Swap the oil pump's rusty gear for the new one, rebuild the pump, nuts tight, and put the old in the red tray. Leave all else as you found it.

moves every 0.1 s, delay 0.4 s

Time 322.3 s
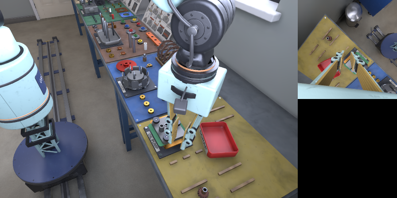C544 R522615326499600501414499552026e439459374

R516527475
R509519487
R503508496
R501503499
hold
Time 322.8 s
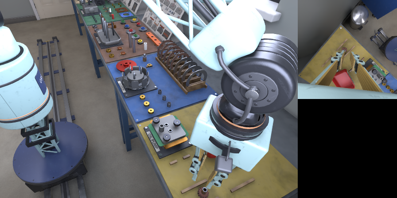C544 R536625304498600502414497552026e450482359

hold
hold
R500504500
R500508500
R500513500
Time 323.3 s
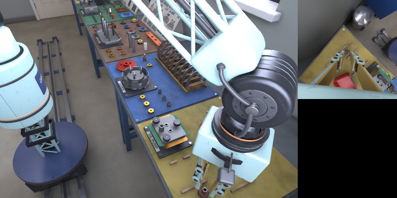C544 R538629301500600501414500552026e452486357

R501514500
R501512500
R500509500
hold
R500502500
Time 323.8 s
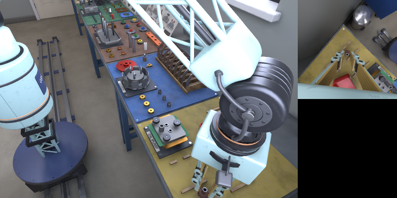C544 R538632302500600500414500552026e452488357

hold
R500501500499500500483
hold
hold
hold
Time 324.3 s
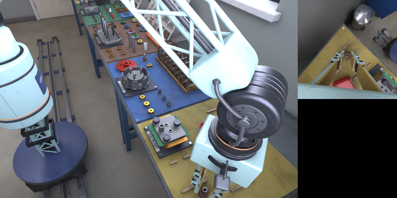C544 R538635301500600500414500552026e453490356

hold
hold
R500500500500499500496
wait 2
R500493500
R500484500
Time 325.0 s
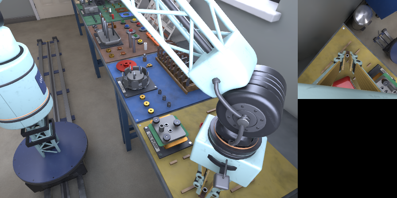C544 R538636301500600499414500552012e453489357

R500472500
R500466500
R501471503
R504483508
R510494521
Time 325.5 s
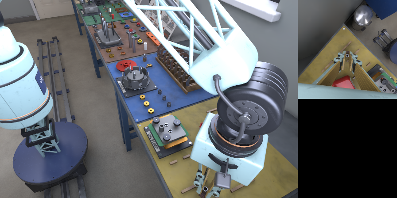C544 R538633301500600499414500551012e453488357

R516498535
R523499549
R526500557
R528500561
R527500560
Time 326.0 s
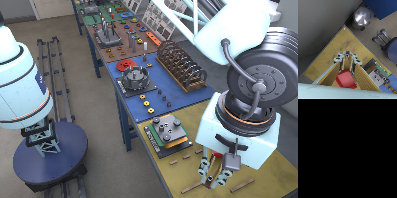C544 R539622305500600500414500551012e451482361

R524502553
R520504544
R513507528
R506508514
R502506504
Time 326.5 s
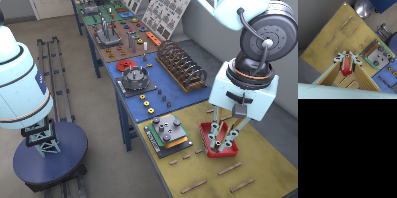C544 R552621333500600498414501551012e459480378

hold
hold
hold
R500503500
R500506500
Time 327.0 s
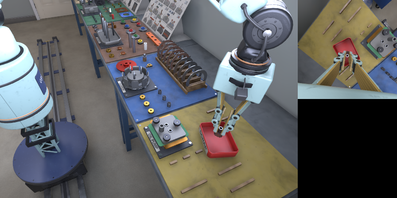C544 R558625347500600499414500551012e463482385

R500513500
R500517500
R500518500500501499500
R500516500
R499511500
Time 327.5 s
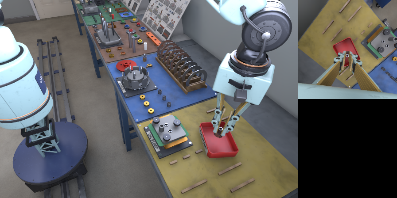C544 R558626347500600499414500551012e463483384

R500508500
R500504500
R500501500500500500514
hold
hold
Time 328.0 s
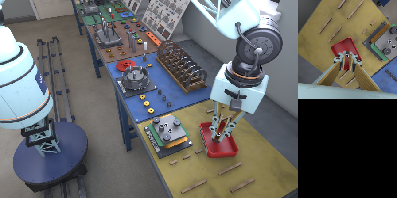C544 R559634347501600500414501552012e465486383

hold
hold
hold
R500497500
R500492500
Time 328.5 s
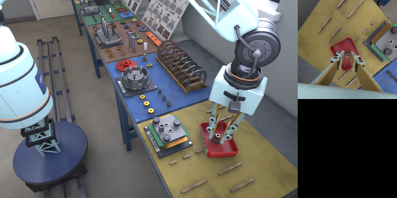C544 R558635347501600500414501552026e465487383

R500479500
R500465500501499500540
R500451500501499501540
R500444499500500501540
R500448500500500501540
R500456500500500500540
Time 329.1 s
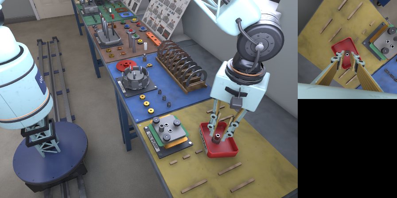C544 R558629347501600500414501552026e464485384

R501473500500500501540
R501487500500500501532
R501497500
hold
hold
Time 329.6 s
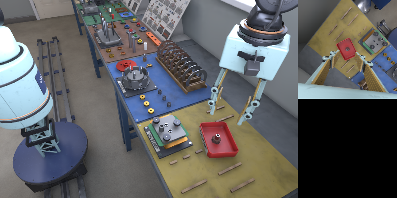C544 R558604346501600500414501551074e457473386

hold
hold
hold
hold
hold
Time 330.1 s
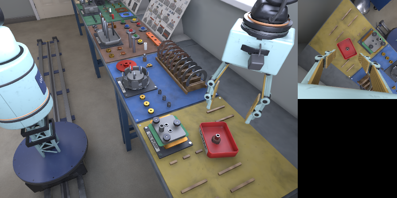C544 R559602346500600500414500551100e457472387

hold
hold
hold
hold
hold
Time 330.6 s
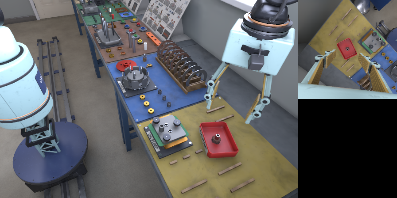C544 R559602346500600500414500551100e457472387

hold
hold
hold
hold
hold
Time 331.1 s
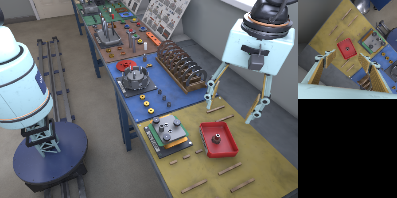C544 R559602346500600500414500551100e457472387

done
